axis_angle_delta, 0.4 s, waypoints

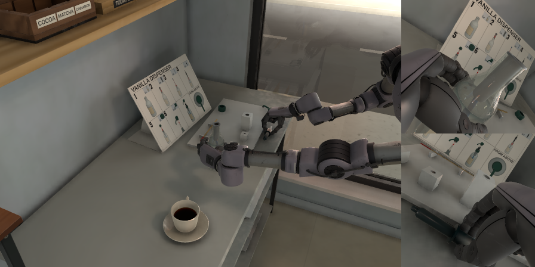R 402 -434 800, 29 1 -96, 88 -40 26, 17, tips 15 29 124, 22 60 126, 5 61 126, -11 40 66, -27 38 60. L 648 -201 895, -27 -93 -26, -96 28 0, 57, tips 15 -11 124, 24 -82 125, 5 -84 126, -14 -84 122, -34 -77 109. Base. Camera 694 895 1694, 1 -82 -57, -100 -1 0

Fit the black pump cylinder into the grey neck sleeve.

right position: 0.0 0.0 0.6; rotation: 0.56 0.79 -0.26 0.1; gripper: 0.0; thumb: 0.3 2.8 -1.1; index: -0.1 -1.4 -0.6; middle: 0.0 -1.2 -0.6; ring: 0.0 0.0 -0.5; little: 0.0 0.0 -0.4
left position: 0.0 0.0 0.0; rotation: -0.54 0.84 0.02 0.2; gripper: 4.2; thumb: 0.2 -3.1 -0.6; index: -0.1 1.7 -0.2; middle: 0.0 1.1 -0.2; ring: -0.1 0.4 0.0; little: 0.0 0.1 0.0
base: 0.0 0.0 0.0
